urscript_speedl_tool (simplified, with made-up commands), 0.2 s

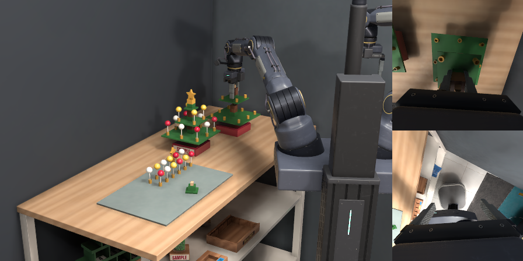R 663 602 2229, 0 100 0, 100 0 -8, 110. L 174 788 2557, 0 100 0, 57 0 82, 26. Base. Camera 962, 0 35 94, 100 0 0

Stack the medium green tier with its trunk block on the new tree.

right: speedl(in_tool([0.000, 0.000, 0.000, 0.00, 0.00, 0.00]), a=5)
right: rq_move(0)
left: speedl(in_tool([0.001, 0.000, 0.046, 0.00, -0.01, 0.04]), a=5)
left: rq_move(255)
set_base([0.000, 0.000, 0.00])
